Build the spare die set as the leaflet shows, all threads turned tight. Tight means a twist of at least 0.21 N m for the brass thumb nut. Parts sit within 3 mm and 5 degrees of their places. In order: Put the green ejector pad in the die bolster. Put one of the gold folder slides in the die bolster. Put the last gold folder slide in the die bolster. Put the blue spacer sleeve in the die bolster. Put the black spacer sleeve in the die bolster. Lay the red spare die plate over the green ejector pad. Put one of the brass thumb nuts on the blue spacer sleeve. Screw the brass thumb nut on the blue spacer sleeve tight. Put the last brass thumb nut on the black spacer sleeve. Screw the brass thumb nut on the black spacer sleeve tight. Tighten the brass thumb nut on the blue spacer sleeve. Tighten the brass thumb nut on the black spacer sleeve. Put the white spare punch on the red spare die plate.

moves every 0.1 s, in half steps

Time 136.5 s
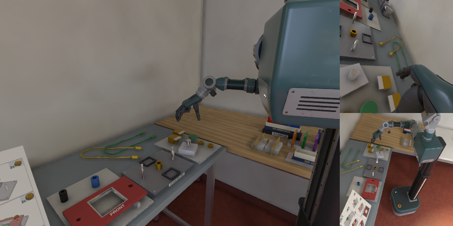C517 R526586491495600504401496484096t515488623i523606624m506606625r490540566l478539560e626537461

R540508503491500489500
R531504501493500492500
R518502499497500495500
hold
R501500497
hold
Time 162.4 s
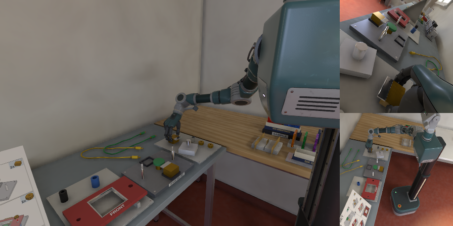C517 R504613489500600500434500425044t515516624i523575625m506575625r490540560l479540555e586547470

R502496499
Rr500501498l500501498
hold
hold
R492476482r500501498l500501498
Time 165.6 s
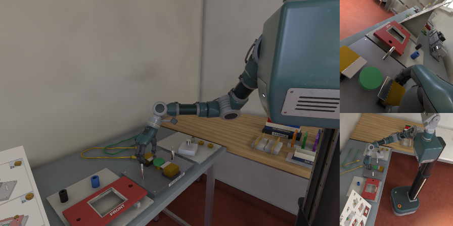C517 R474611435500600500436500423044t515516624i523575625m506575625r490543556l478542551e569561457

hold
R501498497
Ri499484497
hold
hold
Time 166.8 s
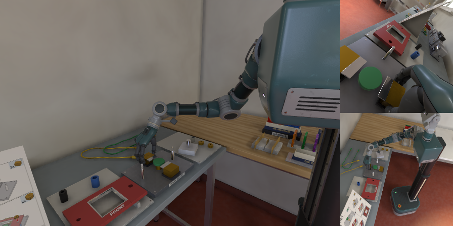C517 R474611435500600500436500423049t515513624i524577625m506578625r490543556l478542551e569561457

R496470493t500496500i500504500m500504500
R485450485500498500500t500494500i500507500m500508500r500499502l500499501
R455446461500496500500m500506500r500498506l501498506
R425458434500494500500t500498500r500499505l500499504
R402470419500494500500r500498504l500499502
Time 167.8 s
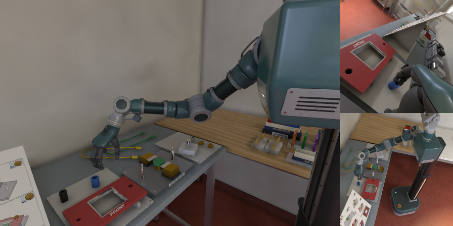C517 R438599406500600500444500417062t515508624i524585625m506585625r490540565l479539559e532557440

R425512436501494502500
R452520458
R479516479
R495506491
hold
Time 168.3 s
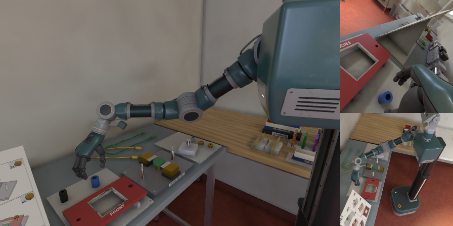C517 R429602399500600500446500416062t515508624i524585625m506585625r490540566l478539559e521552429

hold
hold
hold
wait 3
R502518499t500505500i500495500m500495500
R500534500
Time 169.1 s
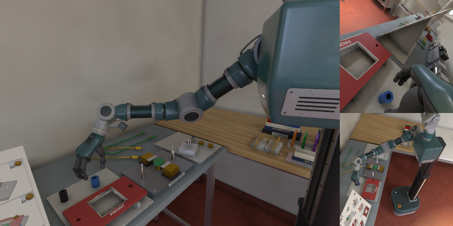C517 R429604399500600500445500416056t515511624i524582625m506582625r490540566l478539559e521552429

R502544499t500505500i500495500m500495500
R501538497t500504500i500495500m500495500
R503532498t500504500i500495500m500495500
R502522499t500504500i500495500m500495500
R501512497t500504500i500495500m500495500
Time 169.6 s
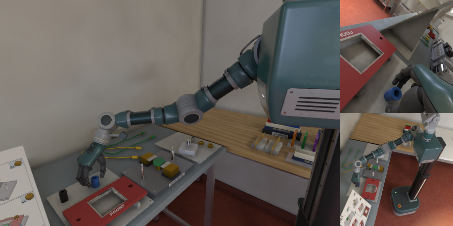C517 R429613399500600500445500416042t515517624i524574625m506574625r490540566l478539559e520553426

Rt500504500i500495500m500495500
Rt500504500i500495500m501495500
R503498498t500504500i500495500m501495500
Rt500504500i500495500m500495500
Rt500504500i500495500m500495500
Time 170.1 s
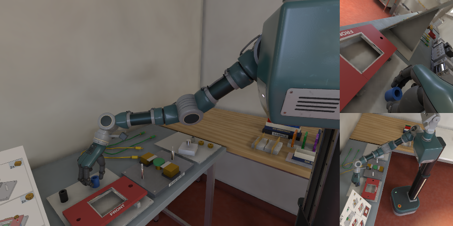C517 R429613399500600500445500416030t516523624i524567625m507567625r490540566l478539559e520553426

Rt499505500i500495500m500495500
Rt499505500i500495500m500495500
Rt499500500i500497500m500500499
Rt501508498i499497499m500497498r500500499
Rt502515496i499495498m499494497r500500497l501501498
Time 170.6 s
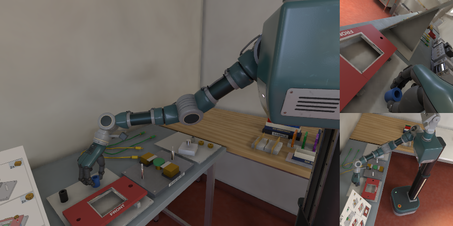C517 R429613399500600500445500416024t515525625i524562626m507564625r490540566l478539559e520553426

Rt503520494i499492497m499491497
Rr500500497l501501497
Rt502518495i498490497m500491497r500500497
Rl500500498
Rr500500497l500500498
hold
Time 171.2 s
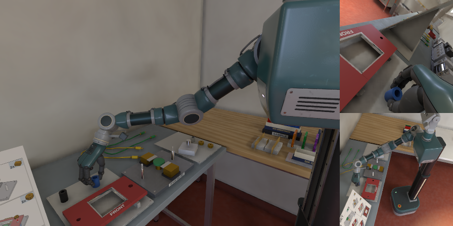C517 R429613399500600500445500416021t515527624i524563625m506563625r490540561l479540555e520553426

R505486502500506500500r500501497l500501498
R515462506500518500500
R533446518500536500500r500501498l500501498
R559444531500550500500
R578450541500560500500
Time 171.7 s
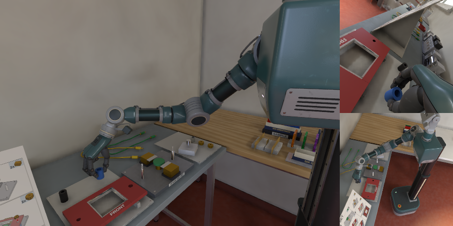C517 R434605402500600500429500430021t515527624i524563625m506563625r490541557l478541552e531559435

R590454546500566500500r500501499l500501499
R593460547498568501500
R596466549500568500500
R597472551500568500500
R597474551500568500500
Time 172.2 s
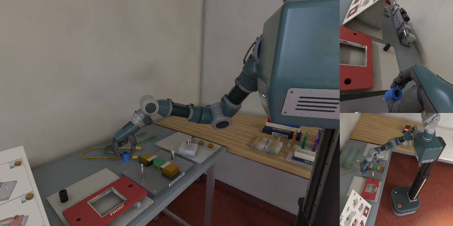C517 R458595416499600500402499480021t515527624i524563625m506563625r490542556l478542551e558567445

R598478553500570500500
R598480553499570498500
R599484555501570497500
R599486555501568497500
R599490555501568497500
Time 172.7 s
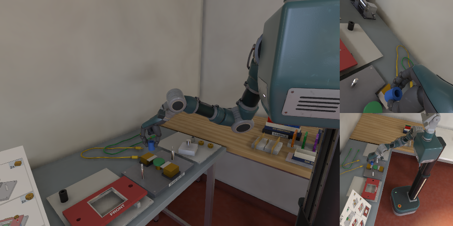C517 R482591430499600500408499539021t515527624i524563625m506563625r490542556l478542551e580572445

R599492555501568497500
R591500548501564497500
R570512534502550499500
R544520521502532499500
R518518508
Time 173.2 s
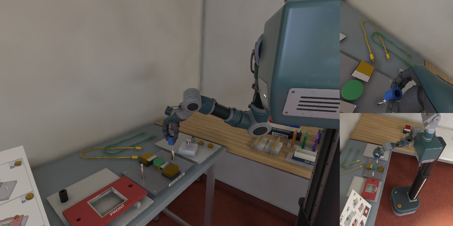C517 R502592441499600501436499577021t515527624i524563625m506563625r490542556l478542551e594573439

R505510502499504498500
hold
R501502497
hold
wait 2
R501502497
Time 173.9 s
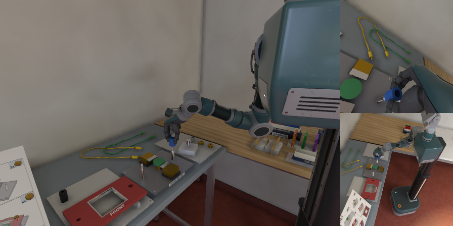C517 R502593442500600500437500578021t515527624i524563625m506563625r490542556l478542551e595573439

R501506497
R501514497
R503520496
R503526496
R501532497
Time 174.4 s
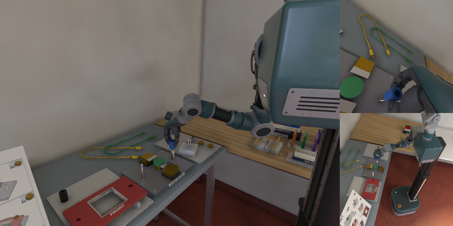C517 R502597442500600500437500578021t515527624i524563625m506563625r490542556l478542551e597574438

R502538499
R502540499
R501540497
R503538496
R503532496
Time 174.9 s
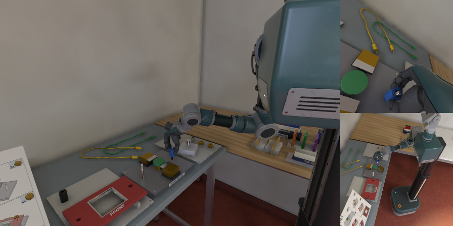C517 R502607442500600500437500578021t515527624i524563625m506563625r490542556l478542551e600574435

R503526496
R501518497
R501512497502500499500
hold
hold
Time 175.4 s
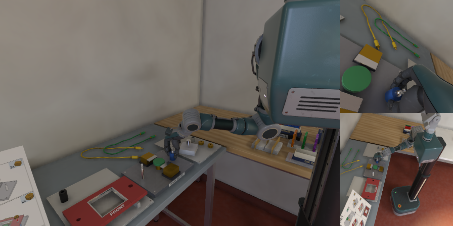C517 R502612442500600501437500578021t515527624i524563625m506563625r490542556l478542551e600575434

R501502497t501516496i499492497m500492497r499501499
Rt500507499i500497499m500497499r500501500
Rt500499500i500501500m500501500r500499500
Rr500499500
R501500497t500499500i499502500m500502500
R501494497t500498500i500502500m500502500
R496470493500498500500t500496500i500505500m500505500r500500501
R484448488500494500500t500491500i500511500m500511500r500500503l500500503
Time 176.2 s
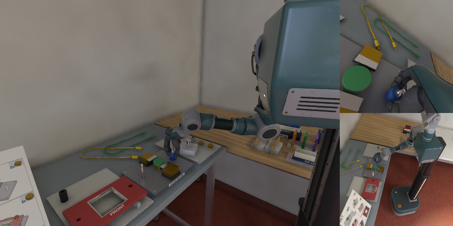C517 R502610441501600501437500578029t515523624i524567625m506567625r490542556l478542551e600575434

R449448466500484500500t500493500r500499504l500499504
R416462444500472500500t500497500r500499507l501497506
R394476429500466500500m500501500r500499505l501498503
R390482426500464500500r500500504l500500502e396506494
R392488425498464501500r500500502l500500502e397500491
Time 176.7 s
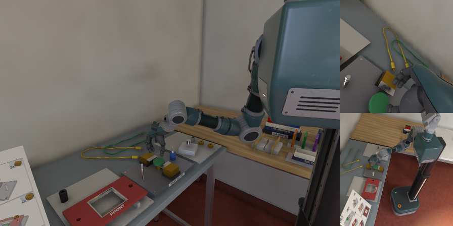C517 R482601429501600501421500562044t515517624i524576625m506576625r490540564l478540557e579577433

R393488427498464501500r500500502l501499503e399496488
R392490425498466501500l501499502e400492480
R392492425501466502500
R392494425501464502500
R392496425499464503500
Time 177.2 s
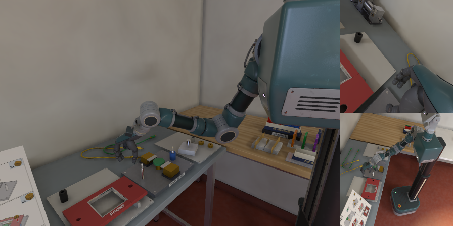C517 R455599410501600501406500535044t515518624i524576625m506576625r490540566l479539560e553575428

R391496423498464501500e397452500
R392498425498466501500e391438510
R391498432498466501500e395436492
R394502429498466501500e405444457
R394502424499466503500e409440439
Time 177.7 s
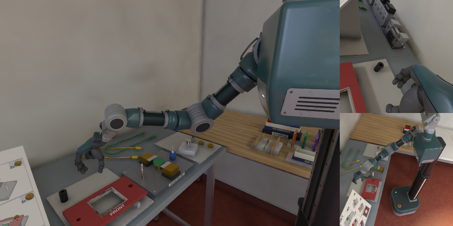C517 R427598393501600501400501505044t515518624i524576625m506576625r490540566l479539560e527561424

R399508426499466503500e411434431
R419516442499472503500e426438441
R445520462498482501500e446446457
R474516482498492501500e469466478
Re488484491
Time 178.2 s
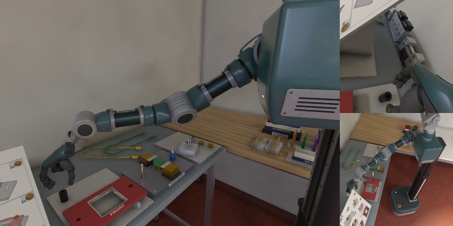C517 R409602380500600500401501484044t515518624i524576625m506576625r490540566l479539560e511547412

hold
R502498499501500502500
R502500499
hold
R502510499t500505500i500495500m500495500
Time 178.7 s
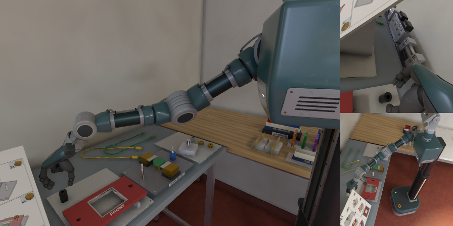C517 R409602380500600501401500484044t515518624i524576625m506576625r490540566l479539560e511547412

R502526499e494492497
R503540501t500505500i500495500m500495500e491490496
R501542502t500504500i500495500m500495500e492488493
R502536499t500504500i500495500m500495500e490490487
R503528498t500504500i500495500m500495500e492490486
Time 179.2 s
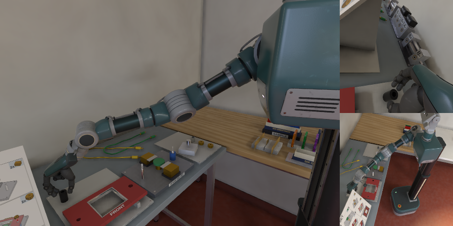C517 R408610381500600501401500484030t515524624i524569626m506569625r490540566l479539560e510546411

R503516498t500504500i500494500m500495500e494492490
Rt500504500i500494500m500495500
R503500498t500504500i500494500m500495500
Rt500499500i500499500m500495500
Rt500504499i500497499m500498499
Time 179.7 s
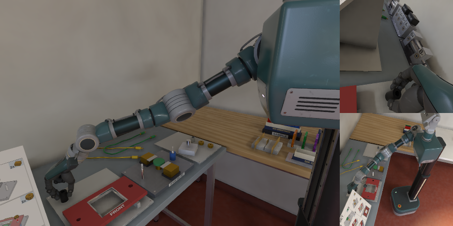C517 R408613380500600501401500484019t515527625i524561626m506561626r490540566l479539560e509545410

Rt501512497i499495498m500496498r500500498l500500498
Rt501518495i499492498m500494497r500500497
R502498499i499492498m500494497r500500497l501500497
Rt501517495i498491497m500492497r500500497
Rr500500497l501501498
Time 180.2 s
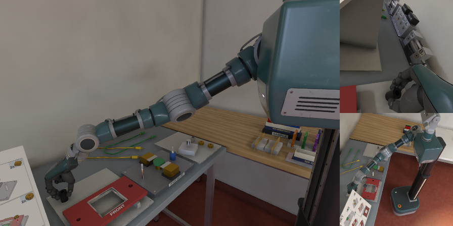C517 R408613381500600501401500484016t515530624i524560626m506561625r490540563l479539556e509545410

Ri498491497r500500497l500500498
Rt502518495r500500497l500500498
Rt502518494m499492496l500500498
Rt502519494i498490497r500501497l500501498
Rl500501498
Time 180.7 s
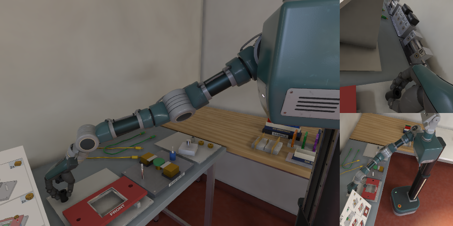C517 R408613381500600501401500484016t515530624i524561626m506560625r490540558l479540553e509545410

hold
R504498500r499501499l500501499
hold
hold
Rt501518494r500501499l500501499
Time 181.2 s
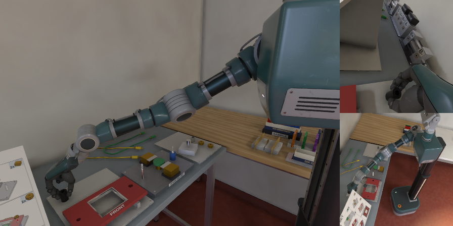C517 R409613381500600501401500484016t515530624i524561626m505560625r490542557l478541551e509545410

hold
R503494498
R513472502500496500500e502496533
R524448507500492500500e511496565
R553436521500488500500e531504597
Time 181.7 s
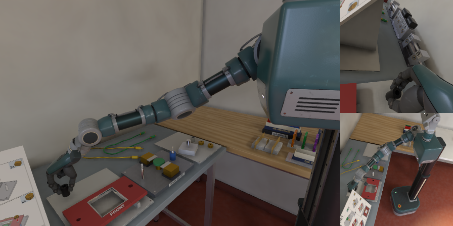C517 R411607382499600501402500481016t515530624i524561626m505560625r490542556l478542551e511545417

R580438529498484501500
R604446538499480498500
R612450541499478498500e577518606
R618460544499478498500e582512598
R620466543499480498500e585502595
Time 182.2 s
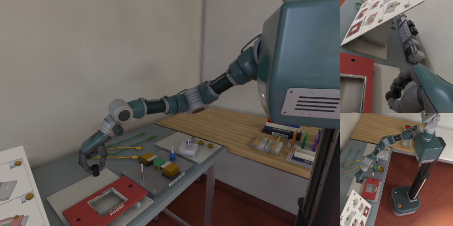C517 R437594392499600500406499465016t515530624i524561626m505560625r490542556l478542551e528549444

R621472545499480498500
R619476546499478498500
R620482547501478497500
R618486544502480499500
R597500535500484500500
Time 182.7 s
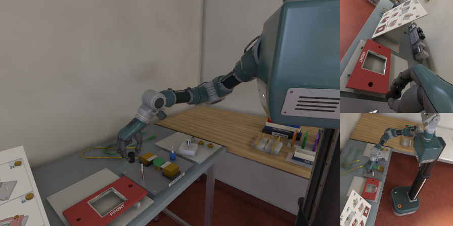C517 R467590404499600501414499449016t515530624i524561626m505560625r490542556l478542551e551545465

R567514522499488498500
R534518511
R512512500t500518495i498489496r500501500
R502506499500498500500
hold
